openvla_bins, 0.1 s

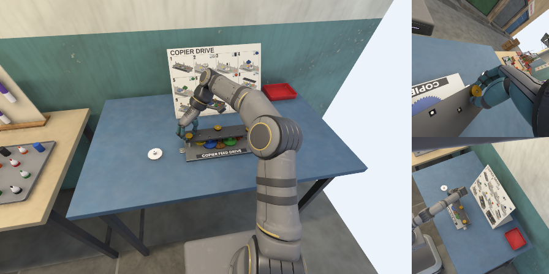R -63 -7 692, 0 69 73, -83 40 -38, 24, tips 11 21 104, 20 57 105, 5 56 105. Base. Head -9 47. Camera 574, 0 -69 -73

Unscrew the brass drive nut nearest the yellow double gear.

128 128 127 128 157 159 94 128 126 128 128 129 128 128 129 128 128 128 128 128 128
